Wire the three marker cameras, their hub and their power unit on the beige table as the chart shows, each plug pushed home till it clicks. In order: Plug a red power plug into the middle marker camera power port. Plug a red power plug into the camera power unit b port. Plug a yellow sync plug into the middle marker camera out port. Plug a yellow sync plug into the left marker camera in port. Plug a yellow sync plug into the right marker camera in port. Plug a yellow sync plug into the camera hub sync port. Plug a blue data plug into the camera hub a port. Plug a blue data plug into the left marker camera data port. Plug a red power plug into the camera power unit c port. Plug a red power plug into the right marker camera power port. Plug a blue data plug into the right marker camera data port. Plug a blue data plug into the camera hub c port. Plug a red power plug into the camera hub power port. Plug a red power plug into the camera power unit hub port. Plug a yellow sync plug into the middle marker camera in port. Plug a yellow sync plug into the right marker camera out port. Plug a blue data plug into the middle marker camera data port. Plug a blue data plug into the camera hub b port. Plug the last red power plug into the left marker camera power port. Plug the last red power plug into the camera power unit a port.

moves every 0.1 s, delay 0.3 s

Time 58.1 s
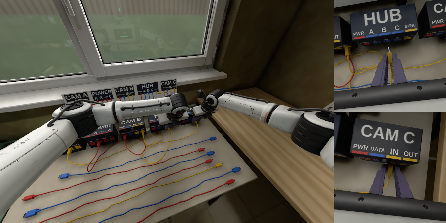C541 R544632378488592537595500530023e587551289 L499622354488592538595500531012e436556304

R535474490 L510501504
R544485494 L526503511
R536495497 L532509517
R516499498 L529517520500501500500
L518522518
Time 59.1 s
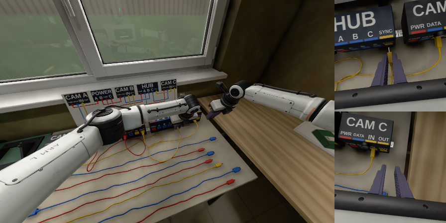C541 R562619373488592538595500530023e603544281 L513631363488592537595500531012e456559301

hold
L500500501
L499499502
L499499503
L498500504
L499500505
L498500506
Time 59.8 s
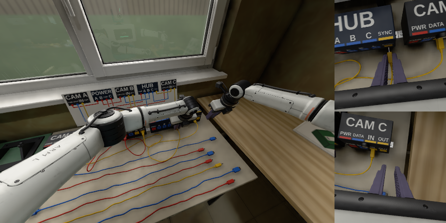C541 R562619373488592538595500530023e602544281 L513632364488592537595500530012e457560301

L498500506
L498500507
L498500508
L498500508
L497500509501500500500
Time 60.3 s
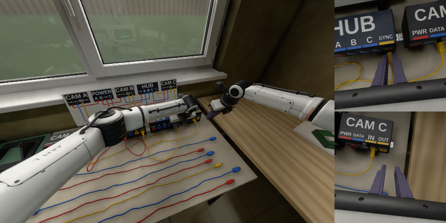C541 R562618373488592538595500530023e602544281 L512632367488592537595500530012e458559300

L497501511
L497501509
L499501504
L499501502
L500500499
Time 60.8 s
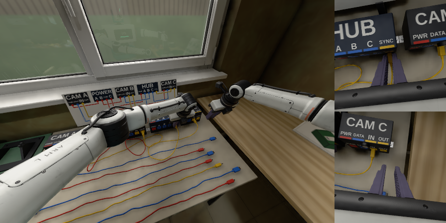C541 R562618373488592538595500530023e602544281 L511632369488593536595501531012e460559300

R500500500 L501500498
L501500497
hold
hold
L500500500500500500500
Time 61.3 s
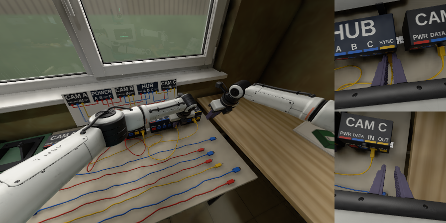C541 R562619373488592537595500530023e603544281 L511632368488592537595500531012e458559300

hold
hold
hold
L500500499500500500515
L500500499500500500511
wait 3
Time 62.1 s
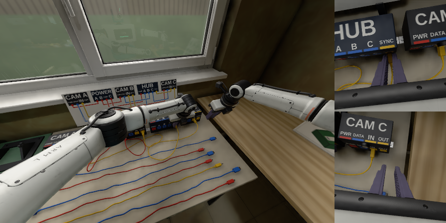C541 R562618373488592538595500530023e603544281 L511632368488592538595500530012e458560300

hold
R500500499500501500500 L500498500
R499501496500506500500 L501490496499499500500
R499501492500512500500 L501481490
R498500491500514500500 L491475482500494500500
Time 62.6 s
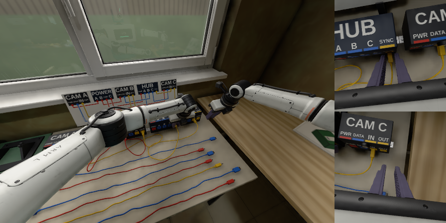C541 R562618373488592538595500530023e603544281 L511632368488592538595500530023e458560300

R499500491500515500500 L477475476500487500500
R499501490499515500500 L465482474500484500500
R498502490500515500500 L457491475499484500500e461500504
R498502490500515500500 L452498475499484501500e460502501
R498501490500515500500 L451500475499484501500e460504498
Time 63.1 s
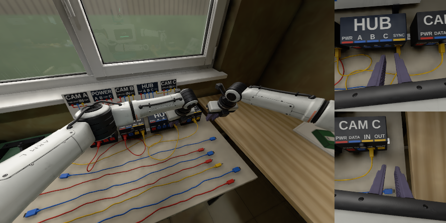C541 R562619368497592539600500507023e604543280 L505621359484592536591499542023e450557303

R499501491500515500500 L451502475499484500500e461506496
R498501491500515500500 L451502476499484500500e461507493
R498501491499515500500 L451502476499483501500e464503492
R498501491499514500500 L451501476499483501500e462491492
R499502490500514500500 L451502475499484501500e462481492
